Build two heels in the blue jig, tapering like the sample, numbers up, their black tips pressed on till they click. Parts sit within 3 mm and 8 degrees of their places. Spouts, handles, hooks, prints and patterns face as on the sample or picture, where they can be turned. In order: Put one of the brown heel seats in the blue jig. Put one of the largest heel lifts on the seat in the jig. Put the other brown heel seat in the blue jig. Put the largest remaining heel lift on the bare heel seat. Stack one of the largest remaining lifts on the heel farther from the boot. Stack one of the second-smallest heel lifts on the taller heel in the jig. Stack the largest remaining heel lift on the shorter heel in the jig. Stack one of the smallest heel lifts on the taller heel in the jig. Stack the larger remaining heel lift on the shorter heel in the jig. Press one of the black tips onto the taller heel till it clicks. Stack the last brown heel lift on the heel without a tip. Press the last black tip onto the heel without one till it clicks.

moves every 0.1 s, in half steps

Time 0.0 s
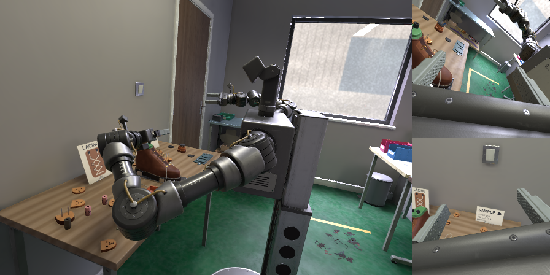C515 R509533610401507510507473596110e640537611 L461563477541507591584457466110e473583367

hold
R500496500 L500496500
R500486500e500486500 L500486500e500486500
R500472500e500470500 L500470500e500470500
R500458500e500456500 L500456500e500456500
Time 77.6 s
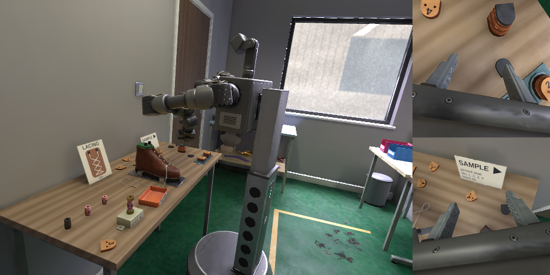C515 R456574645434574489484500599076e539500698 L475614610478584551592499540074e440543543

L417502469505458503500e486464485
L416502471505458503500e489466488
L417504469505460503500e491474484
L415506468504460505500e488468492
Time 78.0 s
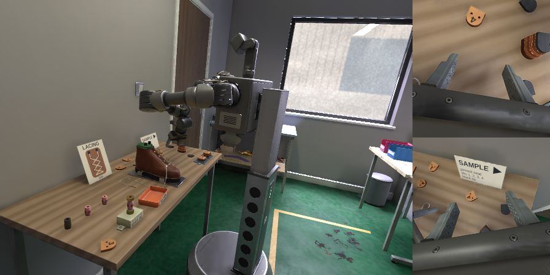C515 R456574645434574489484500599076e539500698 L459615604463581545577500564074e437537539

L418508467502460504500e491472496
L416508466502460504500e497482493
L419510466502460504500e498478499
L417510465503460507500e499478504
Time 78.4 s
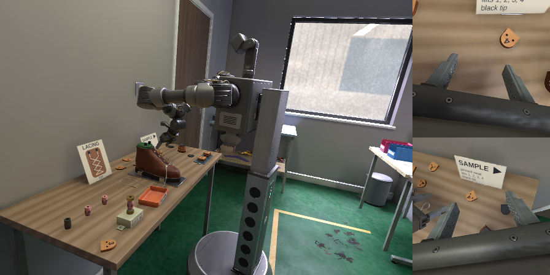C515 R456574645434574489484500599076e539500698 L442617597450579535557500582074e435533537

L419510466503460507500e498486503
L419512466503460507500e498502496
L417512465503458507500e498506496
L420514464501460506500e498502499
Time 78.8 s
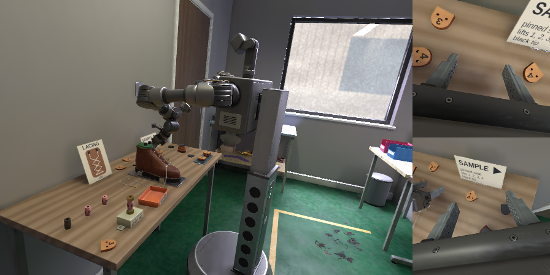C515 R456574645434574489484500599076e539500698 L428619591440577523535500594074e435532537

L421514462501460506500e502490511
L422514465501460506500e504496512
L422514465501460506500e503502509
L423516464501460506500e504514505
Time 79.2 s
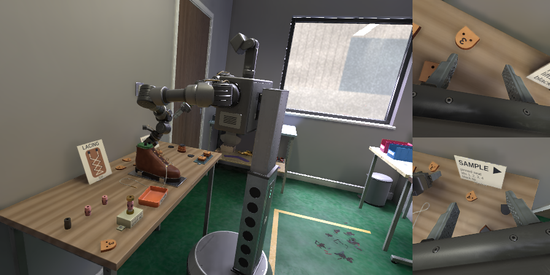C515 R456574645434574489484500599076e539500698 L411622583433574504505500600074e435531538

L425514465501462506500e505518506
L437512468499468504500
L454508478499476504500
L475506487499486502500
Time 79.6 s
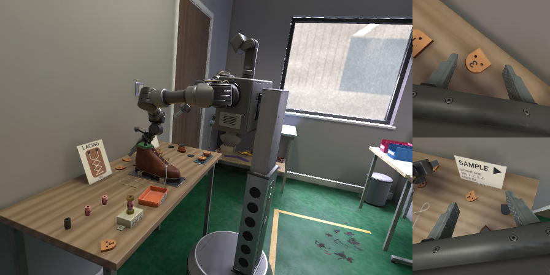C515 R456574645434574489484500599076e539500698 L399625578432572490485500599074e436534539

L491502496499494502500
hold
hold
hold
L490514498
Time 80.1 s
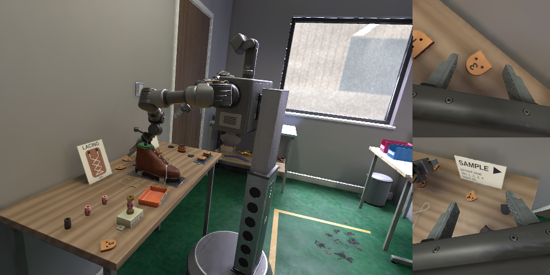C515 R456574645434574489484500599076e539500698 L399625578432572488484500599074e437535540

L481530496
L479540495
L484538499
L491528499
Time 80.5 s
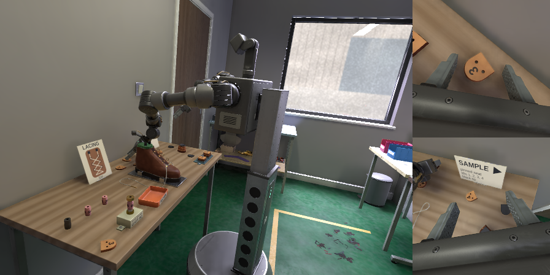C515 R456574645434574489484500599076e539500698 L395631577432572488484500599074e437539540

L496520499
L500510500
hold
hold
L500500500500500500476
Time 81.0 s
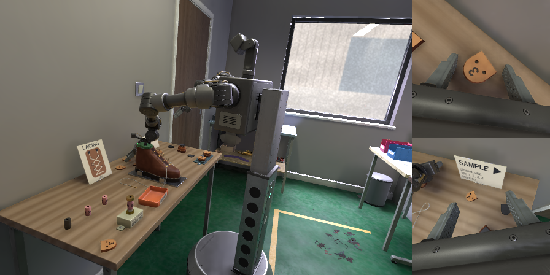C515 R456574645434574489484500599076e539500698 L395634577431572488484500599074e438541540

hold
hold
hold
hold
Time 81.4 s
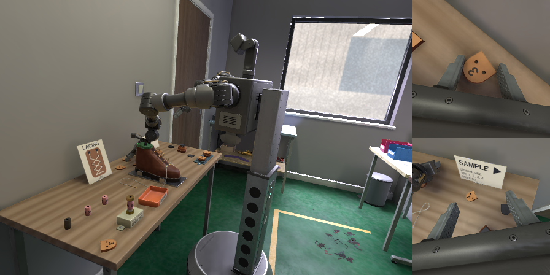C515 R456574645434574489484500599076e539500698 L395634577431572488484500599054e438541540

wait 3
L506482502500502500490
L511464505500508500500
L522456513500518500500
L536464518500528500500
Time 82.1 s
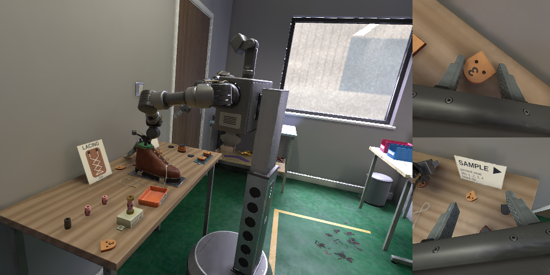C515 R456574645434574489484500599076e539500698 L397629578431572492489500599052e436537538

L549474524500536500500
L552482527500540500500e489470480
L554486528500540500500
L555486529500540500500e489484473
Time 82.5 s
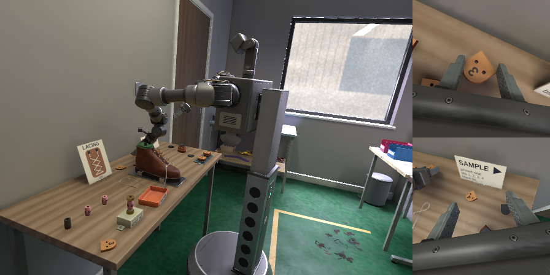C515 R456574645434574489484500599076e539500698 L407624583431572510515500599052e434531534

L557486527501540498500e488494458
L557488527501542498500e491494457
L557488527500542500500e489498456
L555488529500542500500e491496460
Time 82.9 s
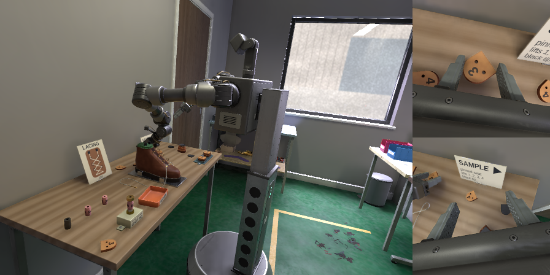C515 R456574645434574489484500599076e539500698 L416622588436572526538500592052e432530527

L558488528500542500500e492498458
L558488528501542498500e494498457
L561488528501542498500e495506455
L559490527501542498500e498514454
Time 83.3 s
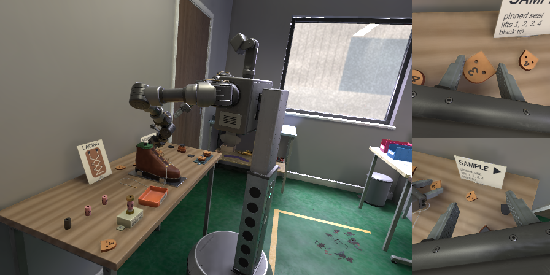C515 R456574645434574489484500599076e539500698 L429619594447572545565500576052e431530519

L559490527502542501500e499514463
L559490527502542501500e499508473
L561492528500542500500e499516473
L562492526501542498500e503520475
